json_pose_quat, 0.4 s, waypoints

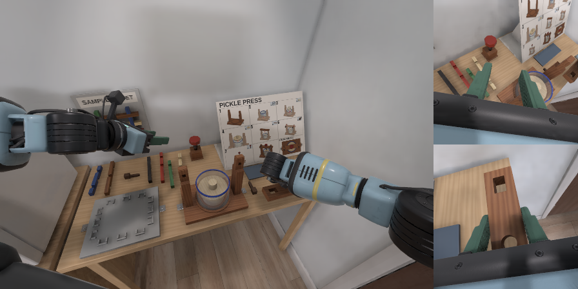R 624 -205 66, 36 -64 -68, -88 -48 -1, 47. L 513 273 285, 78 -27 -57, -33 -94 0, 44. Base. Camera 160 19 591, 75 17 -64, 22 -98 0
{"right": {"position": [0.624, -0.205, 0.066], "rotation": [0.202, 0.786, -0.468, 0.349], "gripper": 0.047}, "left": {"position": [0.513, 0.273, 0.285], "rotation": [0.077, 0.873, -0.149, 0.458], "gripper": 0.044}, "base": [0.000, 0.000, 0.000]}

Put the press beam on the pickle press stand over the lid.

{"right": {"position": [0.611, -0.166, 0.116], "rotation": [0.117, 0.872, -0.277, 0.386], "gripper": 0.036}}
